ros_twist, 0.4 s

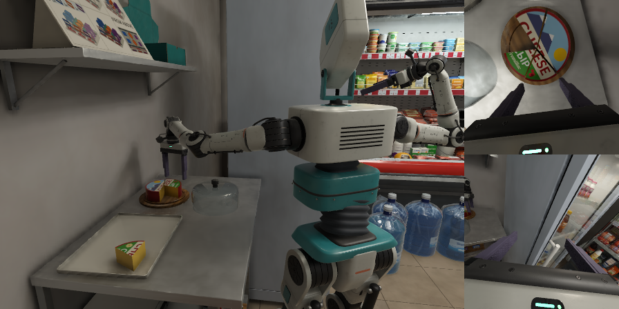R 296 -365 493, 88 32 -36, 40 -89 19, 128. L 571 506 85, 0 0 -100, 69 72 0, 94. Base. Camera -741 651 525, 92 -31 -25, -32 -95 -1

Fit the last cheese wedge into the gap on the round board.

right_twist: {linear: {x: 0.000, y: 0.000, z: 0.000}, angular: {x: 0.00, y: 0.00, z: 0.00}}
right_gripper: {position: 0.128}
left_twist: {linear: {x: -0.156, y: 0.066, z: 0.050}, angular: {x: 0.13, y: 0.16, z: 0.29}}
left_gripper: {position: 0.101}
cmd_vel: {linear: {x: 0.000, y: 0.000}, angular: {z: 0.000}}
